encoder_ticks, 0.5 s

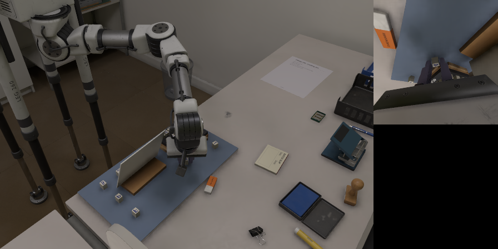R joints -33 96 102 81 -97 -101 4, 774 -5 788, -24 29 -93, -78 -63 1, 21. Torso joints 545. Camera 1153 -535 1494, -44 62 -65, 81 58 1
1672,3143,3206,2974,947,898,2095,21,545

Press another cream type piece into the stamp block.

1672,3142,3207,2974,947,898,2095,0,545
